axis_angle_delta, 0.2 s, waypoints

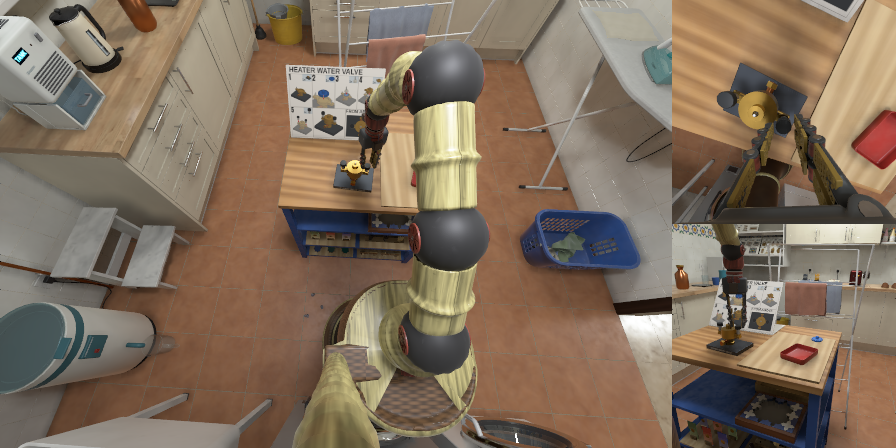R 677 59 130, 0 0 -100, 35 -94 0, 34. Camera 40 192 956, 41 0 -91, 0 -100 0

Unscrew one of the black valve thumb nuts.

position: -0.1 0.0 -0.9; rotation: -0.95 0.29 0.11 0.1; gripper: 1.5
